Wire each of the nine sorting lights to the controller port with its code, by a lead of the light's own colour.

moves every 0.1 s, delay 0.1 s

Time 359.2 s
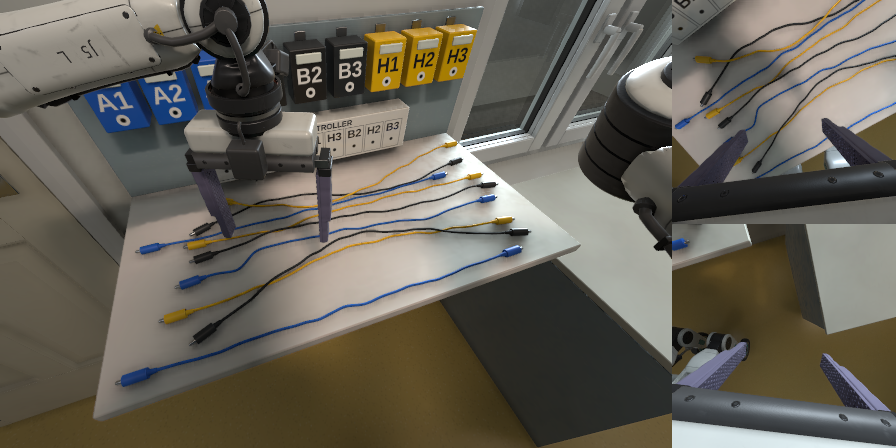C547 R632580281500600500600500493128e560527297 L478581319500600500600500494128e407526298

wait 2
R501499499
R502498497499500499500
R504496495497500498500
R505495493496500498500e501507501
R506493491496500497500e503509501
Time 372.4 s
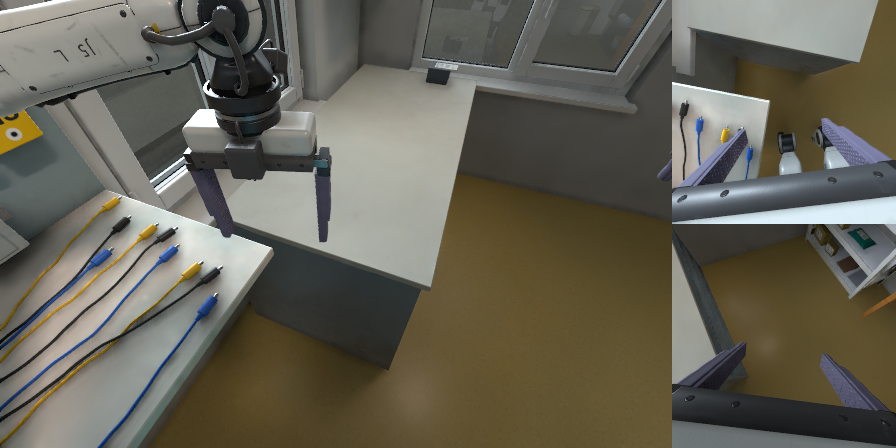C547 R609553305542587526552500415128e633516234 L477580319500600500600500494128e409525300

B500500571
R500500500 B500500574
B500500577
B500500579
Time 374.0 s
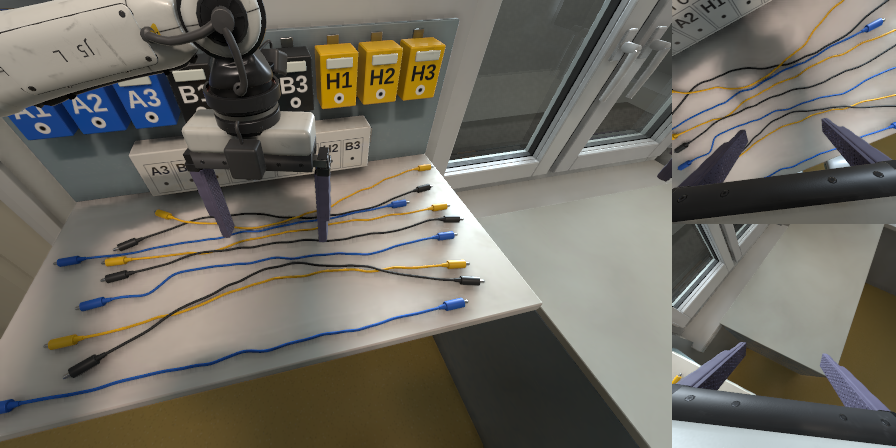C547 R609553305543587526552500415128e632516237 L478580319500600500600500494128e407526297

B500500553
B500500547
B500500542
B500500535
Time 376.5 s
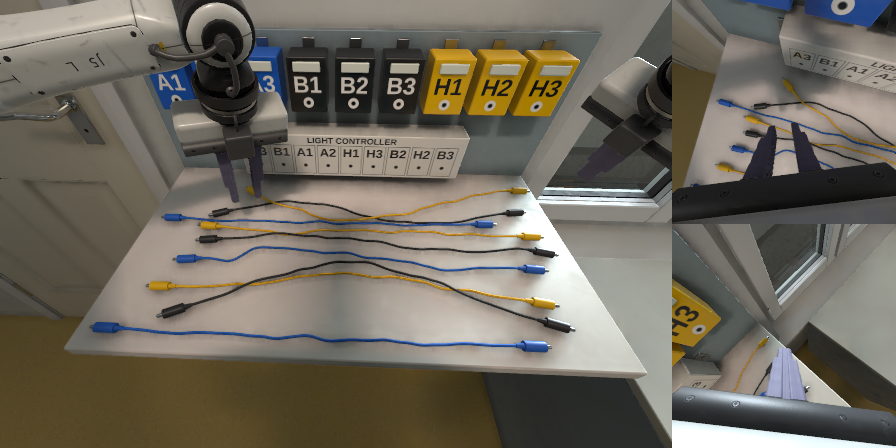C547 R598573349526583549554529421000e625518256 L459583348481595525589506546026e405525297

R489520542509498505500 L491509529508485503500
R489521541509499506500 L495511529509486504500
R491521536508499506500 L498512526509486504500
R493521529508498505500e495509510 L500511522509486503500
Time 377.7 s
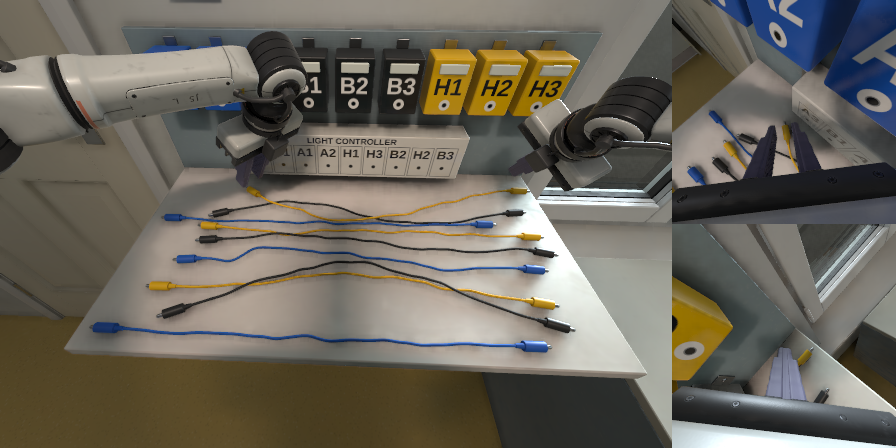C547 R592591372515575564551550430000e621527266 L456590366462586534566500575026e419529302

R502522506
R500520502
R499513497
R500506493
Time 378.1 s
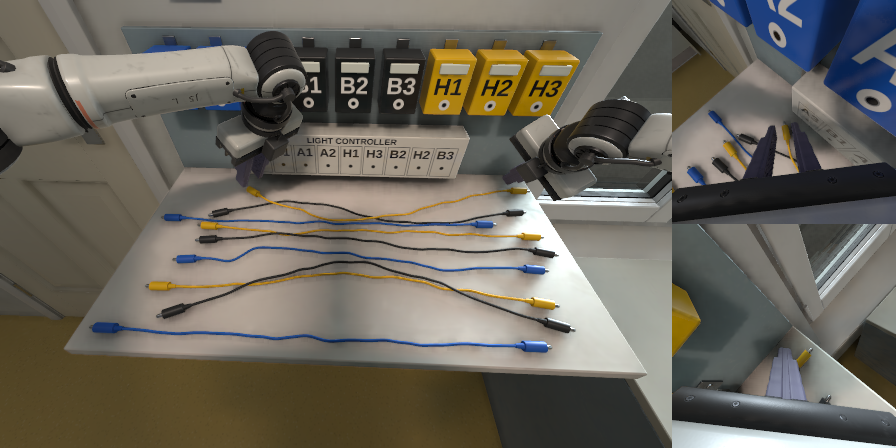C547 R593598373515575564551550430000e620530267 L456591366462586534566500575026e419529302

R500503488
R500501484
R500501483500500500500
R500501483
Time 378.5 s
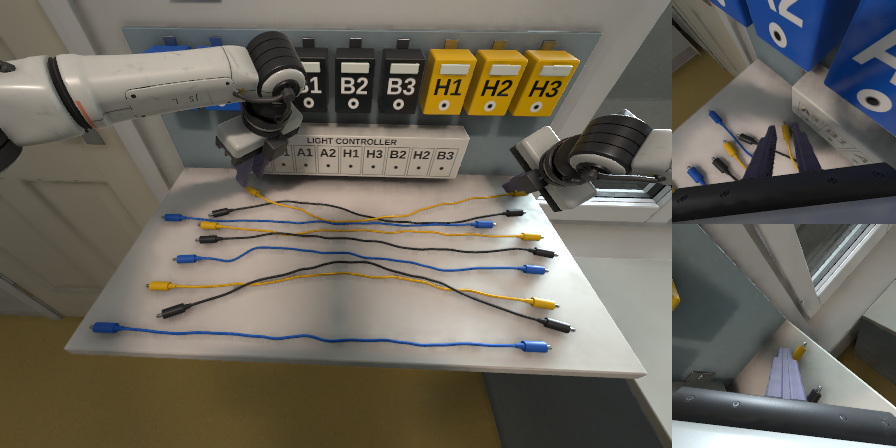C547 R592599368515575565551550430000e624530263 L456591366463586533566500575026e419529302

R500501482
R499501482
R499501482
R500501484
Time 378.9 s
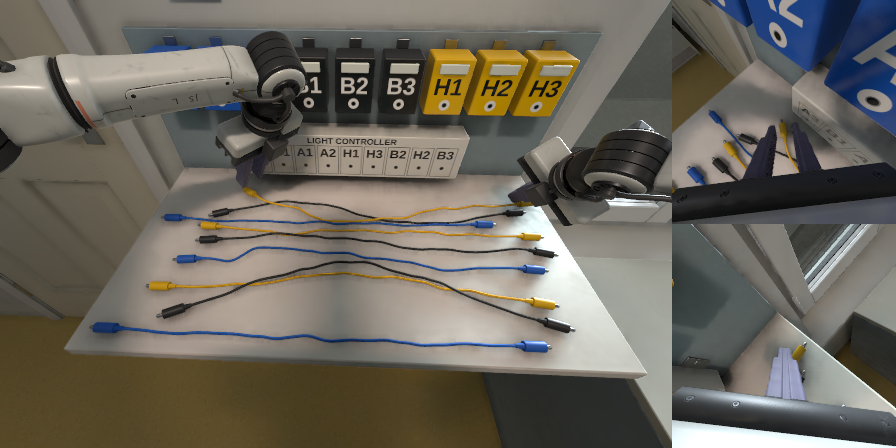C547 R592599360515575565551550430000e627531258 L456591366463586533566500575026e419529302

R500498490
R500496497499501500540
R500491501495505498500
R500488501490509495500e483483525
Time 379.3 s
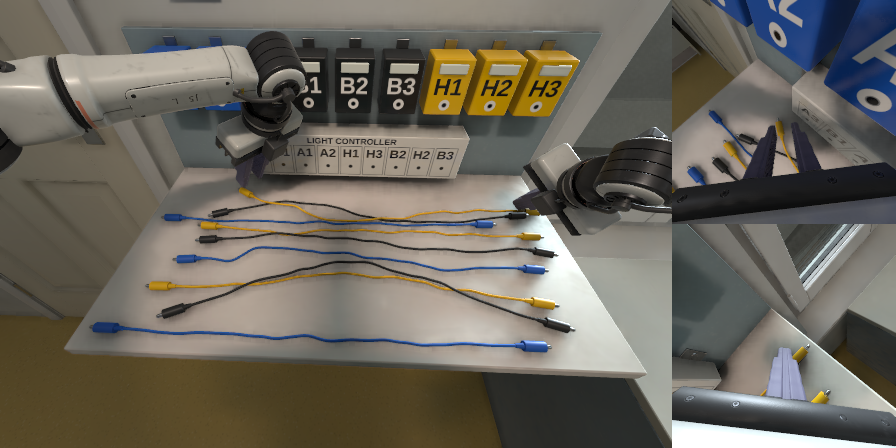C547 R592598356516576563550549429000e626530258 L456591366462586533566500575026e419529302

R500487500487510494500
R501487499487511494500
R503489498487511494500
R505490497488511494500
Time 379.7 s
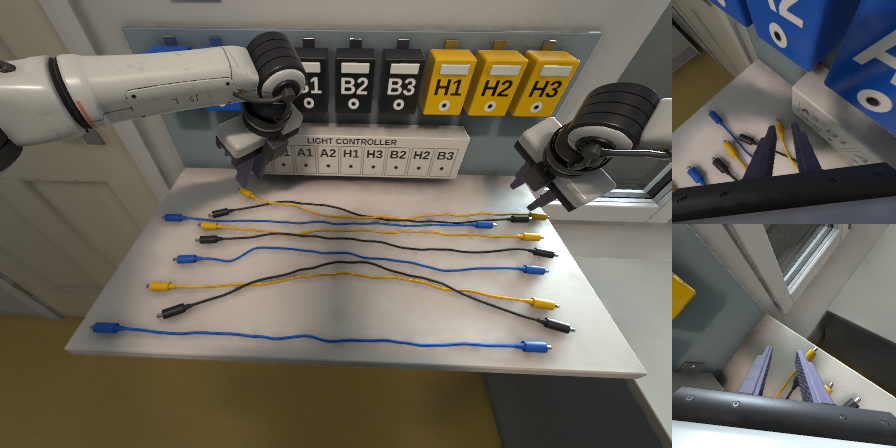C547 R593592356533585542540527412040e617523270 L456591366462586534566500575026e419529302

R507494495488511494500
R508497495488511494500
R506500496487511495500
R504501497488510495500
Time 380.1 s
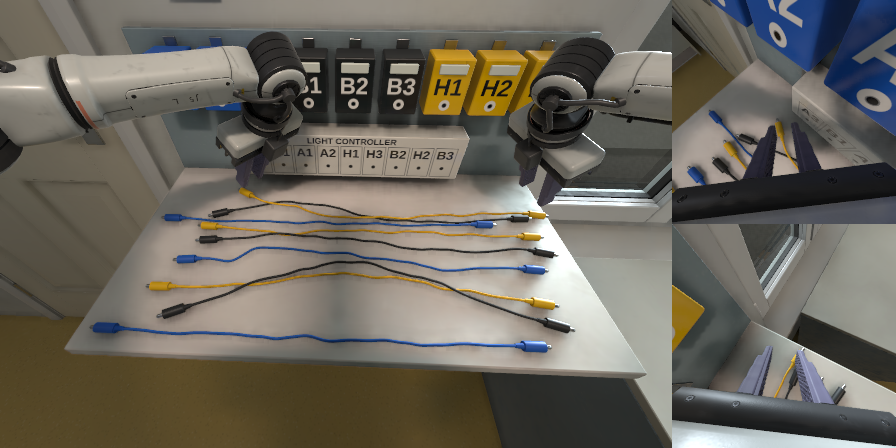C547 R596590354545587518526507404040e606521280 L456591366462586534566500575026e419529302

R502500498493506496500
hold
hold
hold
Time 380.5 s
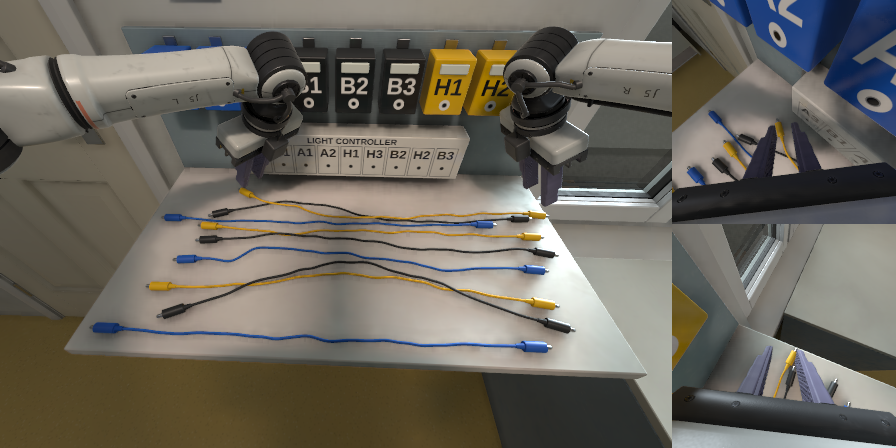C547 R596590353549587510521500402040e601521283 L456591366462586534566500575026e419529302

R500500499500502500486
R501500497500504500500
R501500494500508500500
R501501493500512500500
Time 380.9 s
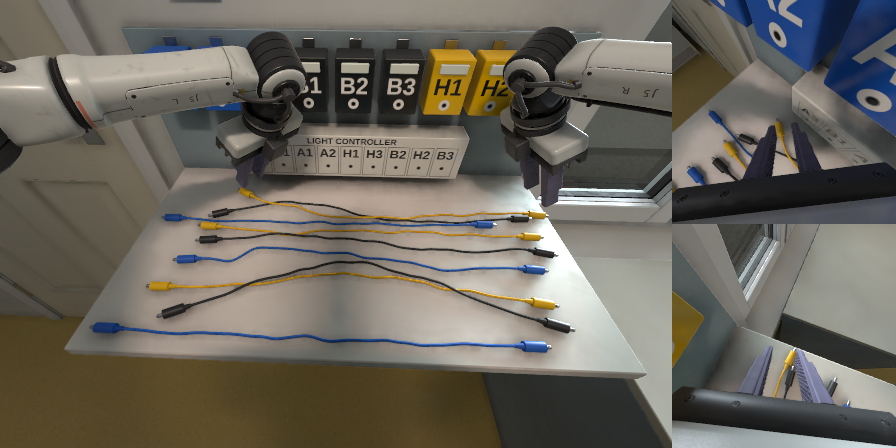C547 R597590352550586507514500401026e601521283 L456591366462586533566500575026e419529302

R501501493500514500500
R502500494500514500500
R501500495500511500500
R500500497500508500500
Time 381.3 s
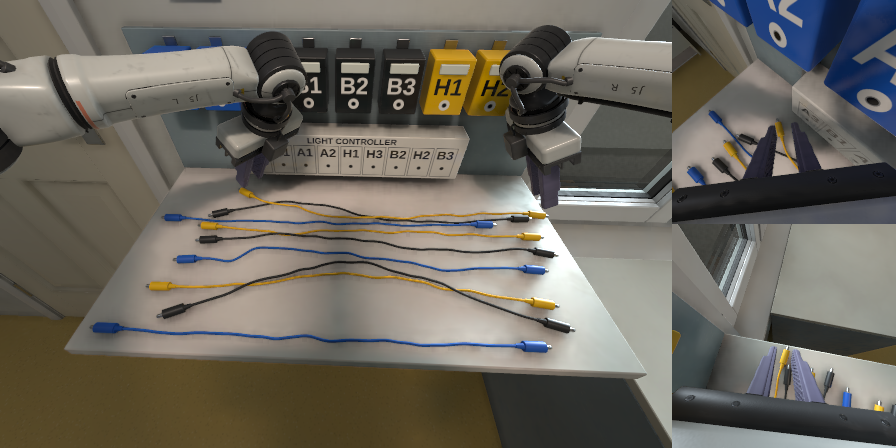C547 R597590349550587498496500400026e598522285 L456591366462586533566500575026e419529302

hold
hold
hold
R501509500500497500500 L494503499500495500500
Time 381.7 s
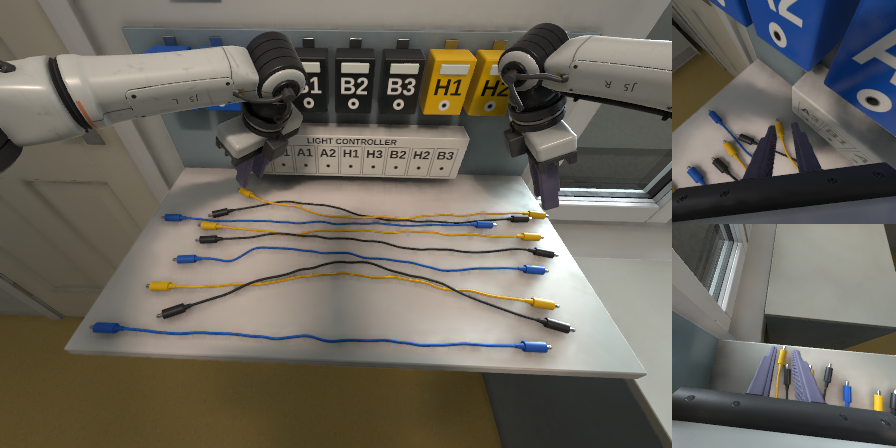C547 R597590349550587495491500400026e597522286 L456591366462586533566500575026e419529302

R502518500500494500500 L488507499499490500500
R502521500 L491510499499492500500
R500519500 L497512500
R500514500 L500516500
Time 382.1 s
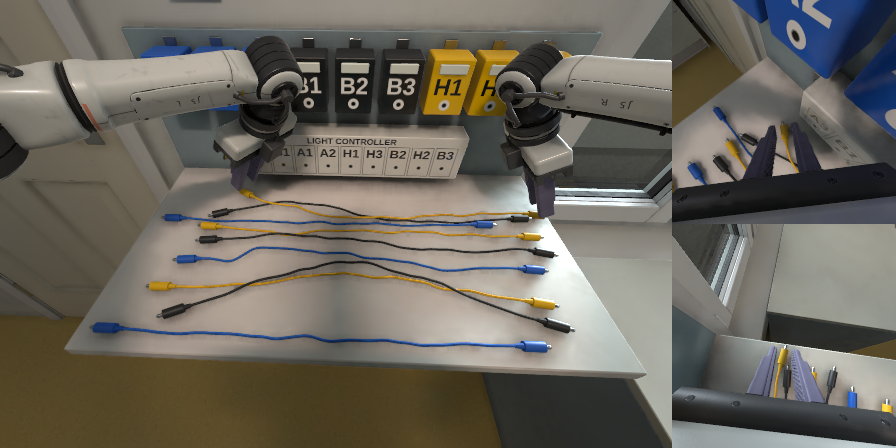C547 R598598349550586498496500400026e599526286 L453595366459587529558500581026e419531302

R500510500 L500517500
L500514500
R500503500 L500510500
L501505500
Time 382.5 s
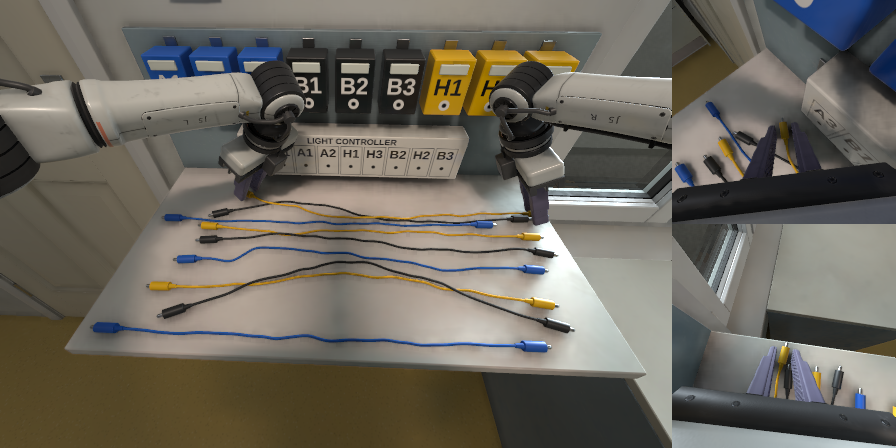C547 R598600349550586498496500400026e599527286 L453600366459587529558500581026e420534303

hold
hold
R500502500500500501474 L500502500500500500474
hold
R500501500
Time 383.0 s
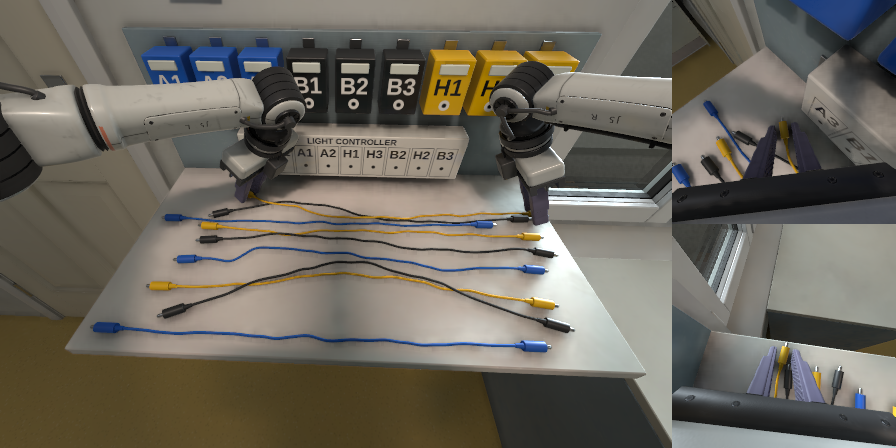C547 R598600349550587498496500400013e599527286 L453601366459586529558500581016e419534303

L500501501
hold
hold
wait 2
R499495498500499500500 L501495498500501500500
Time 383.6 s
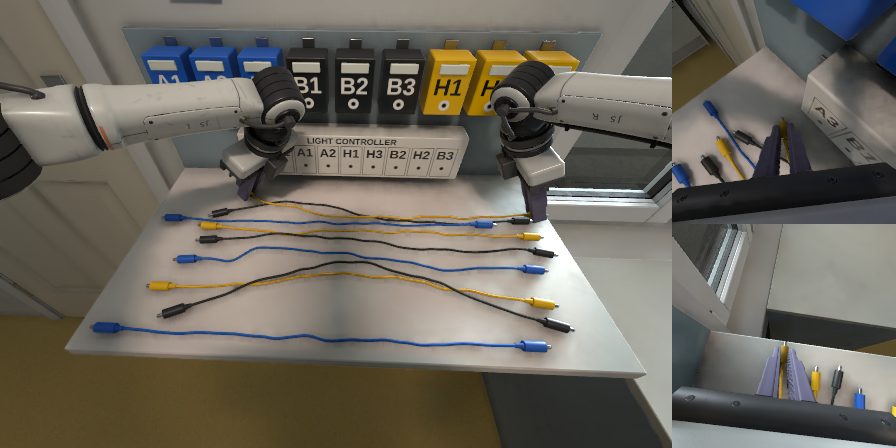C547 R598600349550587498496500400012e599527286 L453601366459586529558500581012e419534303

R498488495500497500500 L501488495500502500500
R497478490500493500500 L502478490500504499500
R496472485500489500500 L503472485500507499500
R491473482500485500500e519481481 L508473481500510499500
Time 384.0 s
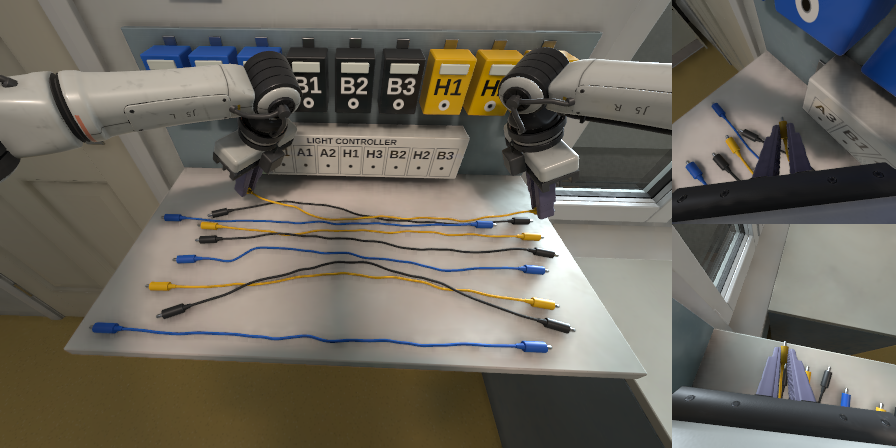C547 R596592345550587504506501400012e604521281 L454592361462587532564499577012e415529301

R486478482499482500500e516483482 L514478481500511499500
R479482488499481500500e508487489 L522482487500511499500
R473484496499481500500 L528485493500512499500
R470485501499481500500 L531488497500512498500
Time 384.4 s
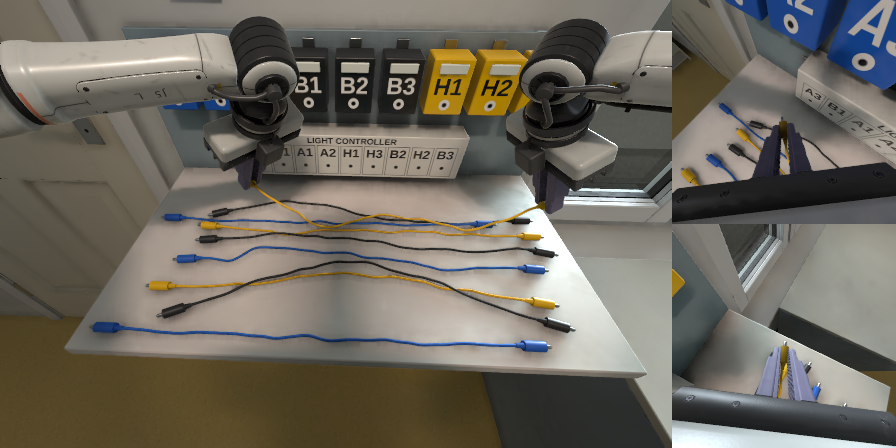C547 R587583340547586518535500406012e609515275 L463583355470587539576498564012e414525300

R469484504500481500500 L531489500501512498500
R469483507500481501500 L531491501501512498500
R471483508500481501500 L530492501501512498500
R472483509500482500500 L529494501501512498500
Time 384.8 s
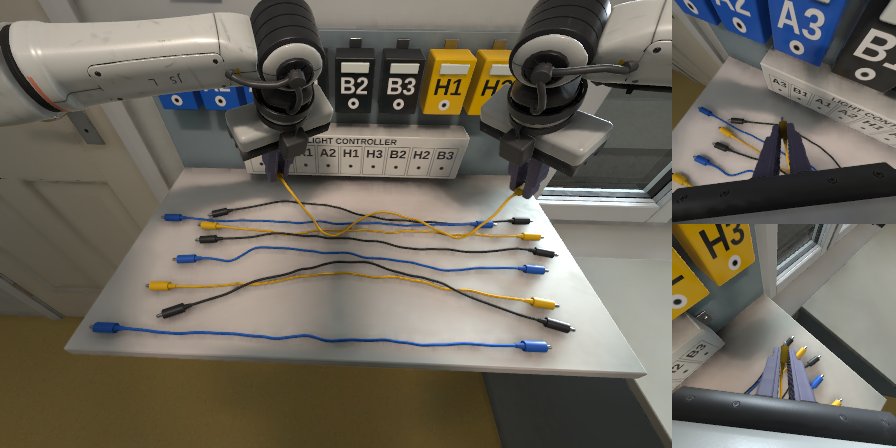C547 R574576342540587530560500420012e607512276 L476579355480587544587495549012e419523301

R472482510500481500500 L528495501501512498500
R472481510500481500500 L527495501501512499500
R473481510500481500500 L527495501501512499500
R473482511500481500500 L528497502501513498500
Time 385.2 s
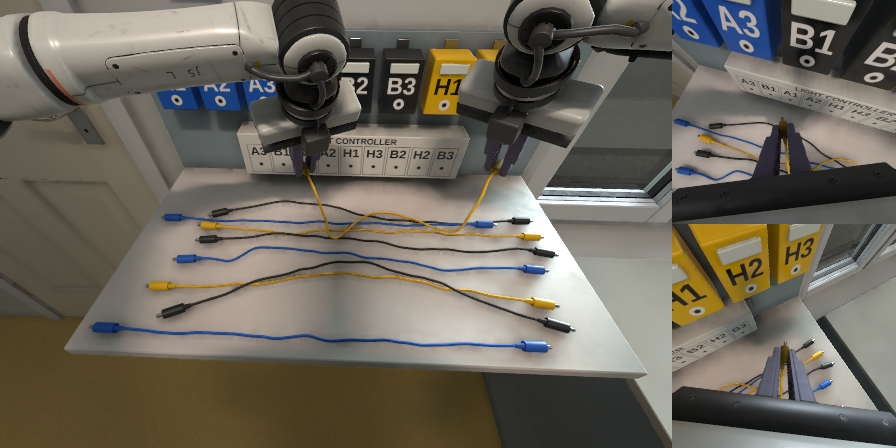C547 R560567347528587541583500444012e604509277 L490577356492587549595492530012e423522302

R473482512500481501500 L527499503501512498500
R474482514500481501500 L527501504501512498500
R476482516500481500500 L527504505501512498500
R480485519500481500500e493496503 L523511510501512498500
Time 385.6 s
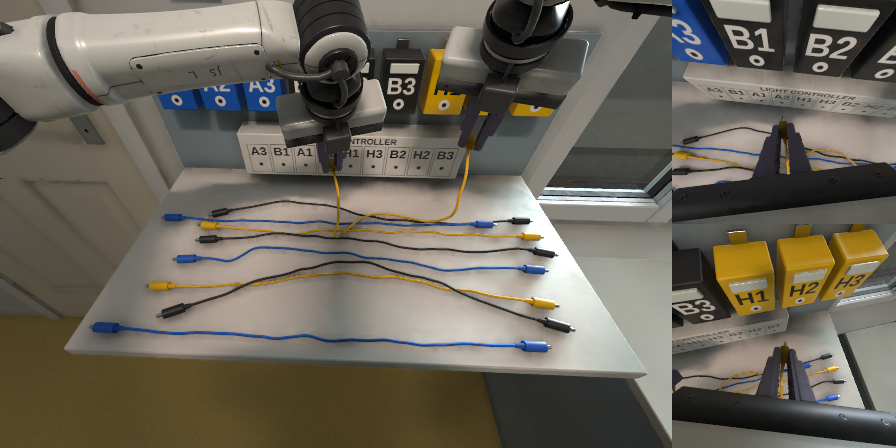C547 R550560353516587547594500467012e601507278 L500577357502587550598490514012e427523303

R484489522501481500500 L519518513501512499500
R491494521501483500500 L512522514500511499500
R498498518500486500500 L507521513501509499500
R500499513500491500500 L503517510501506499500
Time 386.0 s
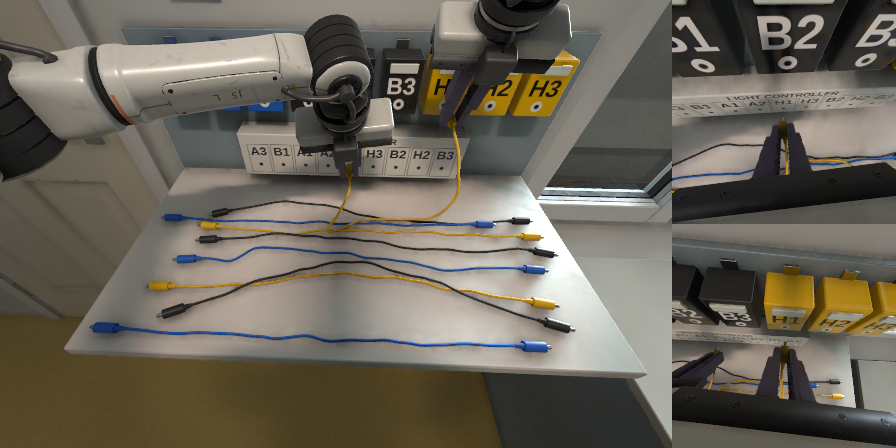C547 R546556361504587549600500492012e600508279 L507586363511586550599488498012e428529304

R501501508500496500500 L501512506
R500501504501498500500 L500506503
R500500501
L500500500
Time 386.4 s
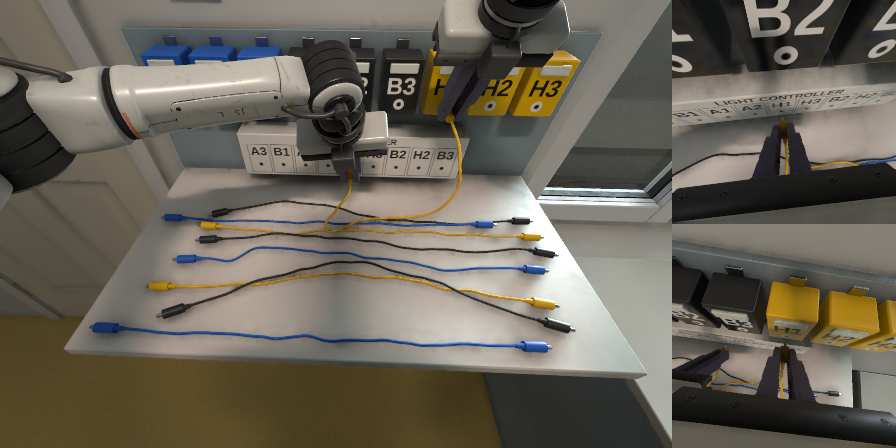C547 R546557364502586550600500496012e600509280 L507589365513586550599488496012e428531304

hold
hold
R500500503499501500500 L500500503
R500500506 L500500507499501500500
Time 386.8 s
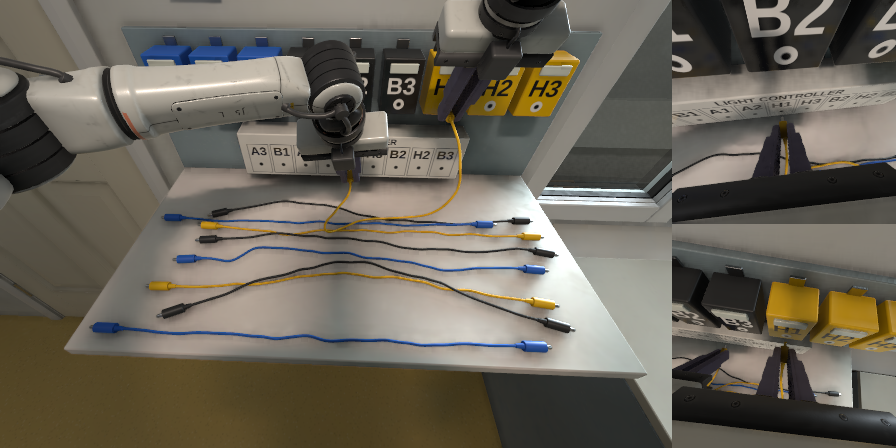C547 R546556365502587549600500495012e599509280 L507589366512586550599488496012e429531304

R500500506 L501500508
R500500506 L501500507
R500500508 L501500507
R500500509 L500500509
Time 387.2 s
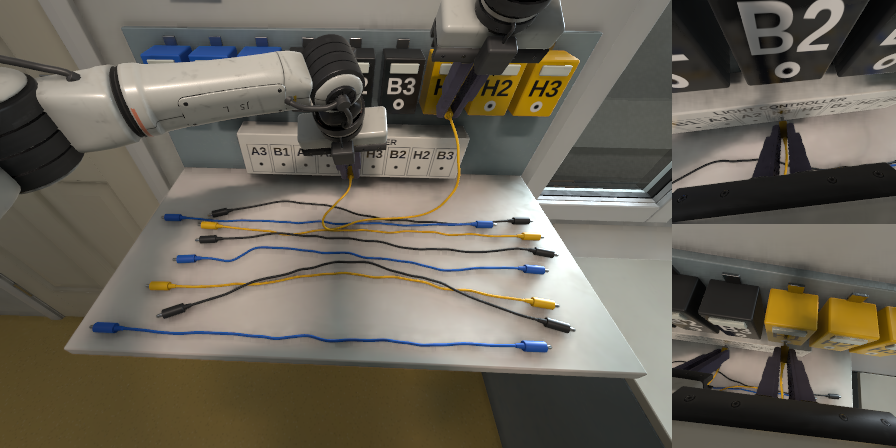C547 R546556367502587549600500495012e597509282 L507589368513587548599488495012e430531305

R500501508 L500500510
R500501506
L500501506502500499500
hold
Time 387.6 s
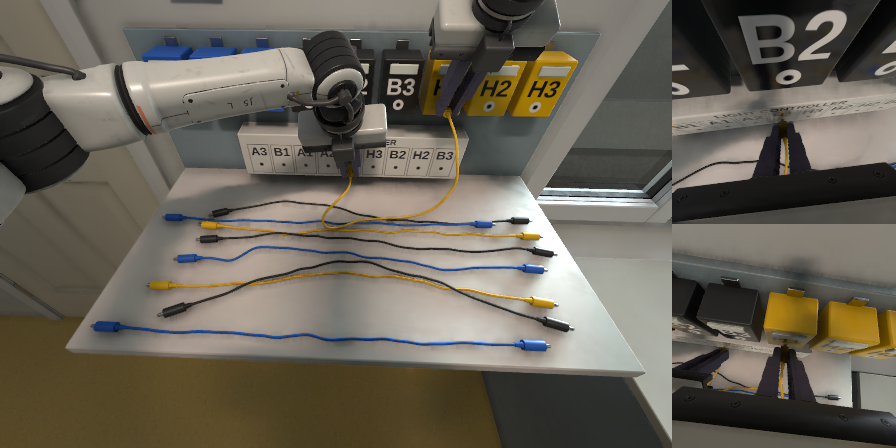C547 R546556368503587549600500495012e596509283 L507589369513587548599488495012e431531305

hold
R500501511502500500500 L501501514503499500500
R500501517504500500500 L501502519504499500500
R500501515 L501501517504500499500
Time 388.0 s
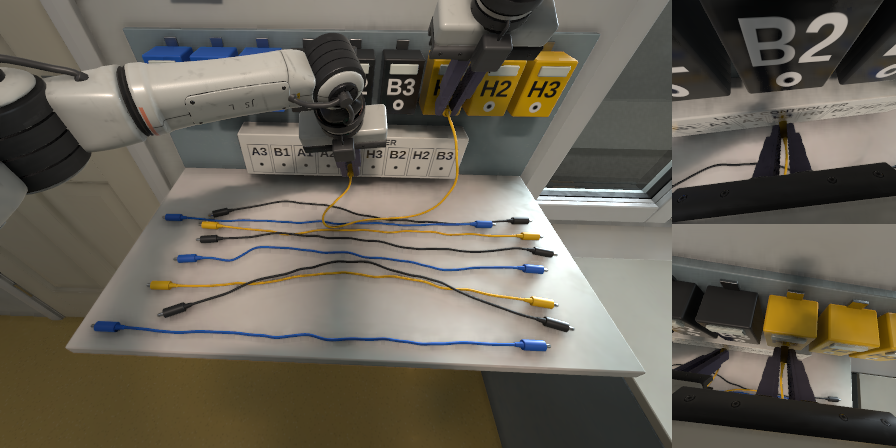C547 R546557370503587549600499495012e595510284 L507590372512586549599489496012e432532306

R501501515 L501501516
hold
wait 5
R500501514 L501501515
R500501513 L501501514
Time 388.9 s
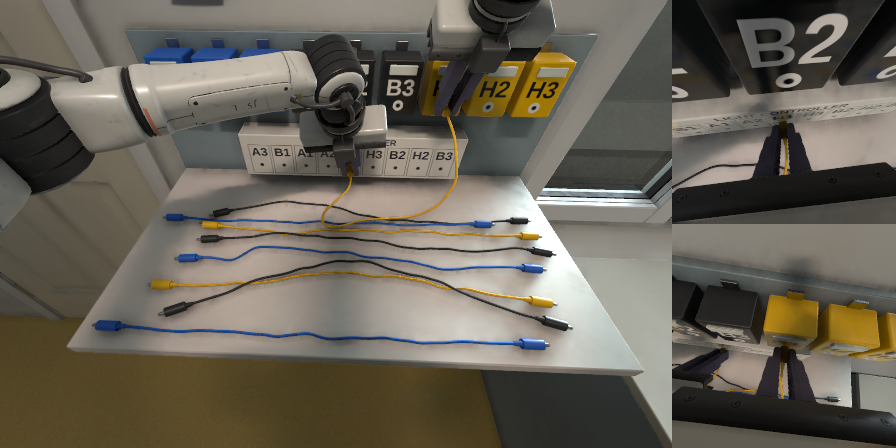C547 R546557370503587549600499495012e595510284 L507589371512586549599489496012e432532306

L501501513503500499500
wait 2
R500501506502500501500 L501501506502500499500
R500501500500500501500 L500501500501500499500
R500500499 L500500499
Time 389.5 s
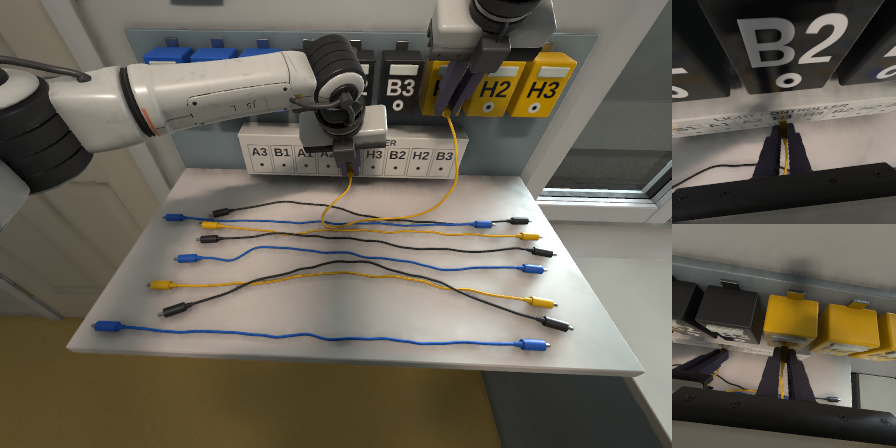C547 R546556369503587549600500495012e596509283 L507589370512586549599488496012e431531305

hold
hold
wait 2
R500501498 L500500498
hold
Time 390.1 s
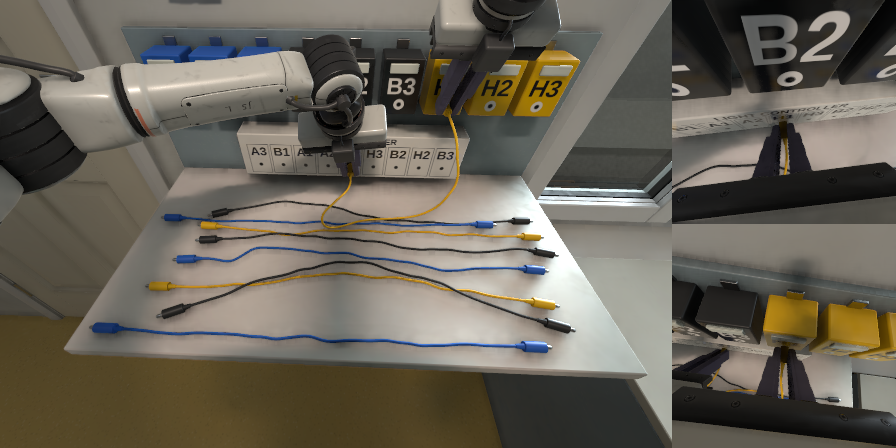C547 R546556368502587549600500495012e597509282 L507589370513586550599488496012e430531304

hold
R500500498499499500510 L500500498499501500511
hold
hold
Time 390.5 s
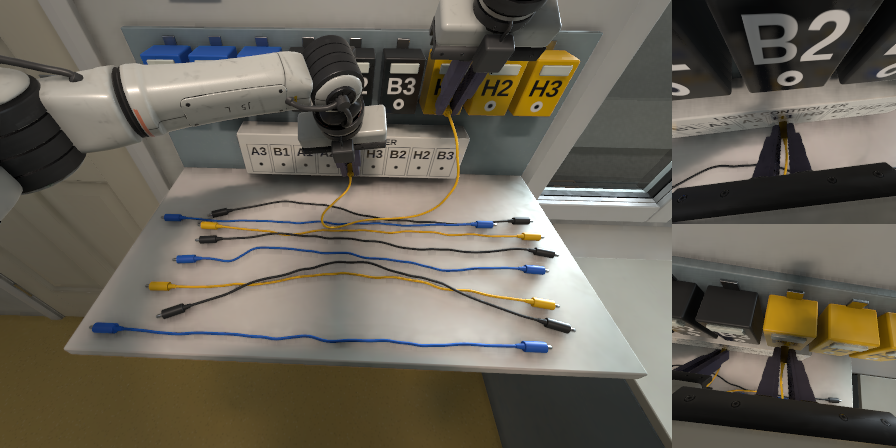C547 R546556368502587550600500496014e597509282 L507589370513586550599488495012e430531304

hold
hold
R500500500
R500500500
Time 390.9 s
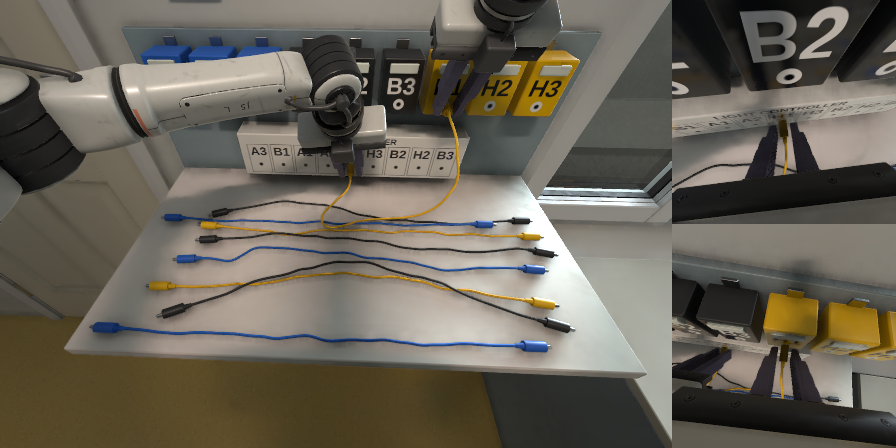C547 R546556368502587549600500496022e597509282 L507589369513586549599488495023e430531305

R500496497 L500496498
R500491494500501500500 L499490494500499500500
R502486491500504500500 L497483490500496500500
R505484488500507500500 L495480488499492501500
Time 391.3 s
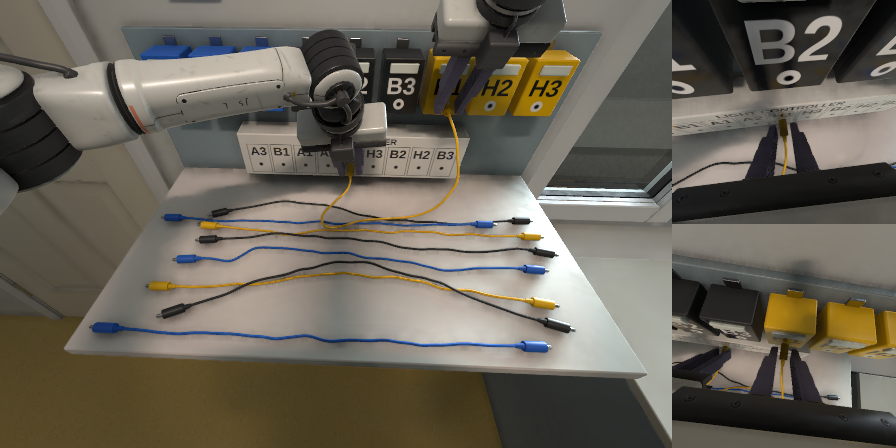C547 R546554366503587549600500494022e597508281 L507586368513586549599488496023e429529304

R511490486500510500500 L491480487499487501500
R517498485500513500500 L486483487499484501500
R520504487500515500500 L480488489499482501500
R520507488500516500500 L477492491499482501500
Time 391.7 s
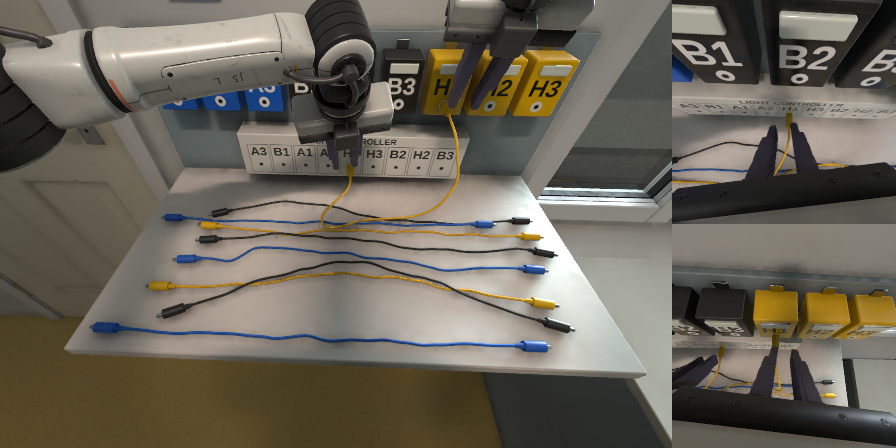C547 R553551359512587548597501475022e600505278 L500578362500587550597489520023e430524304

R520509489500515500500 L475496492498482501500
R520510490500515499500e504498496 L474498492498482501500
R520510490499515499500e503498497 L474499493499482501500
R519510491499515500500e503500497 L474500494499482501500
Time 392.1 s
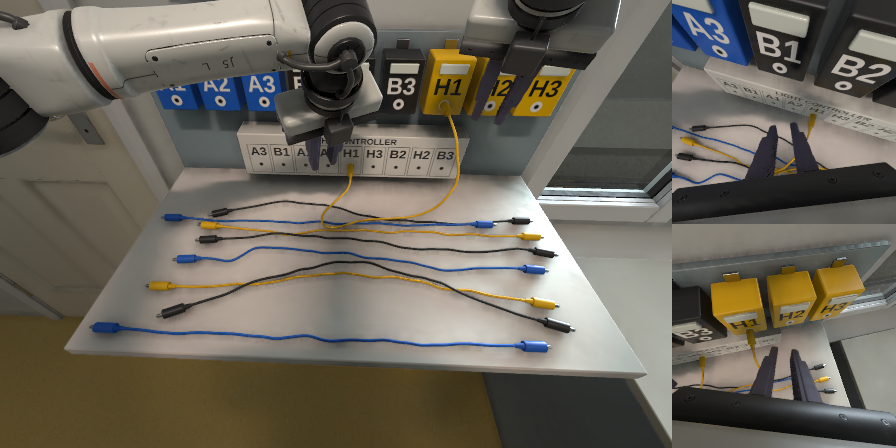C547 R561555355522587545590500455022e602505276 L491577358487588547590490543023e428522303

R520512491500515500500 L474501495499482501500
R520512491500515500500 L473502495499482502500
R519512491500515500500 L473502494498482502500
R519513491500515500500 L474502494498482501500e496493498
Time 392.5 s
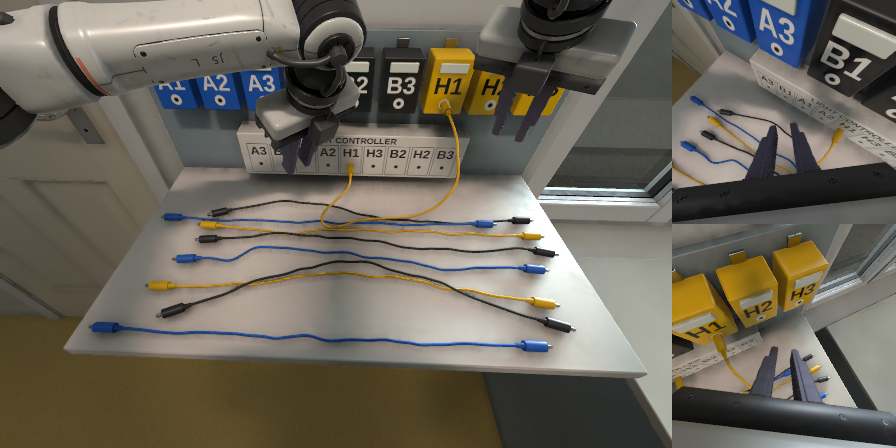C547 R571560351533587538575500434022e604506275 L477577356472588539572493569023e427521303

R519514492500515500500 L474502495499482501500e496488497
R518515492499515500500 L474502496499482501500e496487496
R517516492500515500500 L474504495499482501500e496489496
R516517493500515499500 L474503495499482501500e496490496
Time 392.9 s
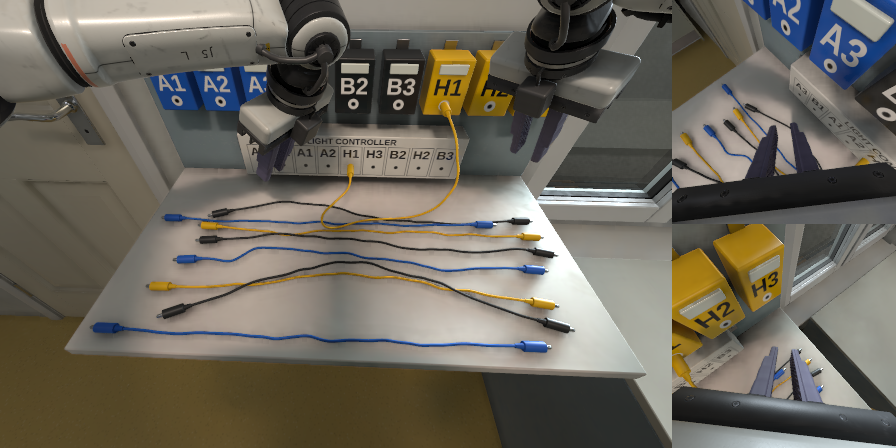C547 R578566348539587530560500420022e605508275 L467578354463588529554495584023e425517301

R515518494500515500500 L474503495499483501500e497491497
R513520496500515500500 L474505496499482501500e496496498
R511522497500515500500 L474506495499482501500e495497498
R508523498500515500500 L474507495498482501500e496497498
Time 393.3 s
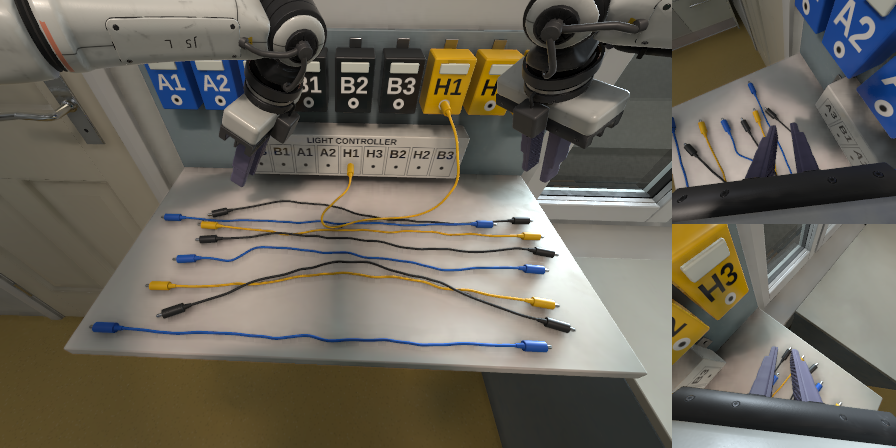C547 R584576345546587519537500407022e605512278 L454580351454588515526497597023e423514300

R506523498500515500500 L475509496498482501500e498501500
R505523499500515500500 L478513497499482501508
R504522500500515500500 L484516498499483501500
R503519500500514500500 L490517500499483501500
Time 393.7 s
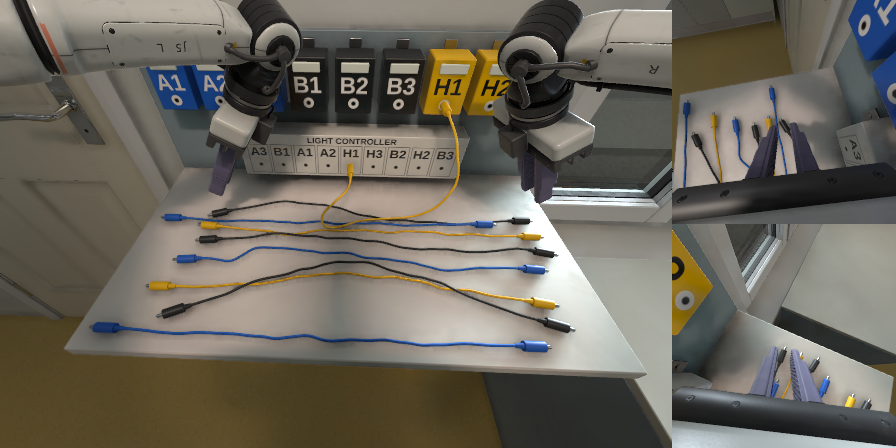C547 R587585345549587509518500402022e601517282 L445585350451587502502499600023e422516301

R502514500500512500500 L495514500499485501500
R501510500500509500500 L496510500500489501500
R501505500500505500500 L498505500500494501500
L500502500
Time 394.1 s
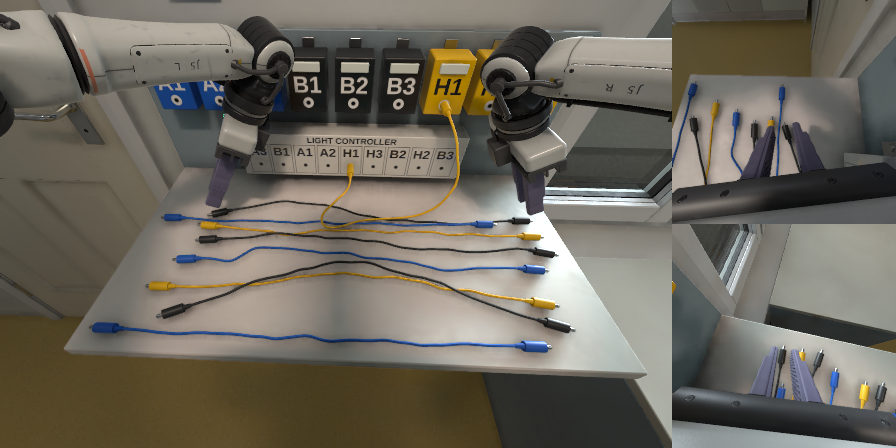C547 R587590344550587500501500400022e598520285 L443590350451587491482500598031e425521302

R500499500
hold
hold
hold
